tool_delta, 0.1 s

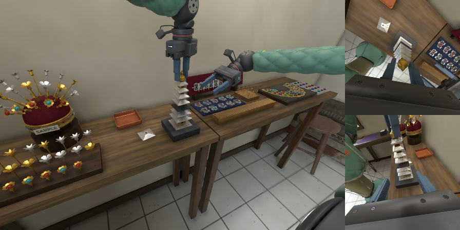R 157 257 596, -82 42 -40, -44 0 90, 72. L 32 186 537, 0 100 0, 68 0 73, 35. Camera 1237, 0 55 83, 100 0 0

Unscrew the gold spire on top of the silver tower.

R500500500500500500500 L499500501500500555500
